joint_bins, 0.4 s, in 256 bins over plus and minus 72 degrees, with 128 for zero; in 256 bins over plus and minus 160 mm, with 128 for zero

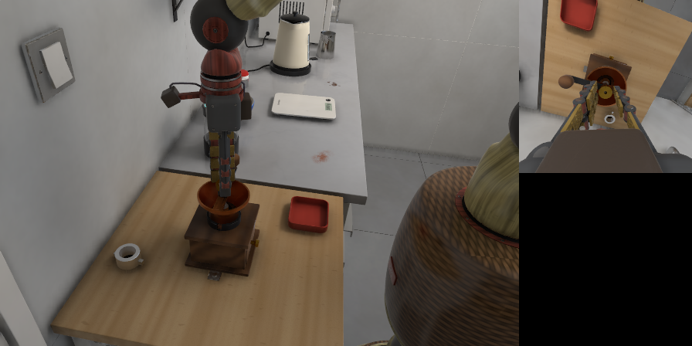R joints -2 10 26 97 0 47 167, 565 20 182, -1 0 -100, -26 97 0, 34. Torso joints 257. Camera 465 588 608, 5 -81 -58, -99 -9 4

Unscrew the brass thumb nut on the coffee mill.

128 131 122 132 128 126 128 30 128
